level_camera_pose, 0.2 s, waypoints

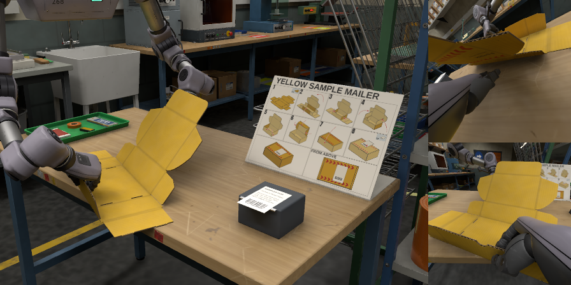R -355 499 1091, -27 85 45, 85 0 52, 0, tips 16 35 123, 20 47 123, 5 48 124, -11 49 122, -28 48 109. L -116 498 1410, 1 100 5, 24 -5 97, 29, tips 56 -104 74, 30 -143 97, 5 -153 102, -20 -145 97, -44 -122 86. Base. Camera 1342, 0 33 94, 100 0 0
R411625523473585545585500552000t500500500i500500500m500500500r500500500l500500500 L471625602501600505524495597029t500500500i500500500m500500500r500500500l500500500 B500500500

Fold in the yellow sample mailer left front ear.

R410625527481585549593500536000t504529486i499486492m500492496r500497499 L480623600504599513530486594030i500499499m500499500
